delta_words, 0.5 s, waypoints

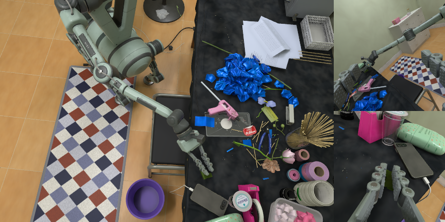R 213 948 137, 55 43 -72, -80 -1 -61, 13. L 227 698 856, -61 7 -79, -74 32 60, 116. Camera 1703, 5 93 37, 100 -5 0

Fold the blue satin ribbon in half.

R left 6 up 38 away 62 tipaway 4 cw 12 tipleft 1 open 7 L right 0
